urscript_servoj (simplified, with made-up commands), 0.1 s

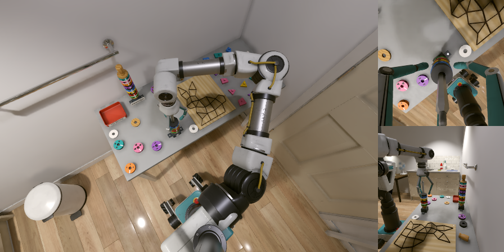R joints 131 55 -114 113 -73 86 44, 467 -197 922, 0 0 -100, -98 -18 0, 66, tips 0 -39 199, 34 20 199, -34 20 199. Torso joints 226. Camera 161 -44 1722, 27 -23 -93, -64 -77 0
servoj([2.2840, 0.9589, -1.9818, 1.9762, -1.2712, 1.5043, 0.7647])
rq_move(159)
set_thumb([0.000, -0.039, 0.199])
set_index([0.034, 0.020, 0.199])
set_middle([-0.034, 0.020, 0.199])
set_torso([0.226])

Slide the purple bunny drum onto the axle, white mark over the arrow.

servoj([2.2945, 0.9580, -1.9741, 1.9724, -1.2595, 1.5179, 0.7635])
rq_move(158)
set_index([0.034, 0.021, 0.199])
